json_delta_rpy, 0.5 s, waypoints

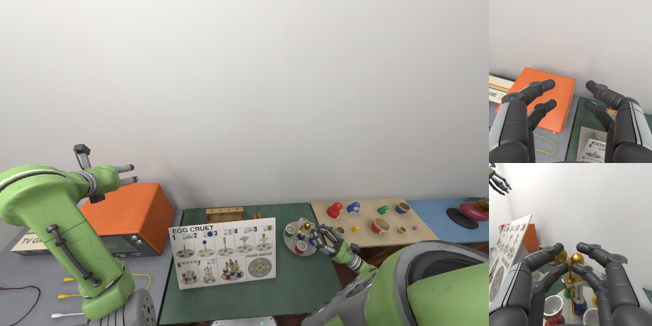R 371 -371 970, 77 62 15, 63 -77 -4, 18, tips 18 -17 147, 18 17 146, -18 8 146, -18 -9 146. L 506 317 1303, 76 12 -64, 15 -99 0, 46, tips 18 31 146, 18 -32 146, -18 -31 147, -18 31 146. Base. Camera 113 -14 1679, 72 -11 -69, -16 -99 0

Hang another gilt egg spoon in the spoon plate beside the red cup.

{"right": {"position": {"x": 5.7, "y": 4.2, "z": 35.0}, "rotation": {"roll": -0.4, "pitch": -0.2, "yaw": 0.3}, "grip": 0.16, "thumb": {"thumb_x": 0.0, "thumb_y": -0.7, "thumb_z": 0.0}, "index": {"index_x": 0.0, "index_y": -0.4, "index_z": 0.0}, "middle": {"middle_x": 0.0, "middle_y": 1.4, "middle_z": 0.2}, "ring": {"ring_x": 0.0, "ring_y": -1.4, "ring_z": 0.3}}, "left": {"position": {"x": 0.3, "y": 0.0, "z": 0.0}, "rotation": {"roll": 0.2, "pitch": 0.0, "yaw": -0.3}, "index": {"index_x": 0.0, "index_y": -0.1, "index_z": 0.0}, "middle": {"middle_x": 0.0, "middle_y": -0.1, "middle_z": -0.1}, "ring": {"ring_x": 0.0, "ring_y": 0.2, "ring_z": 0.0}}, "base": {"forward": -0.3, "left": -0.1, "turn_left": 0.0}}
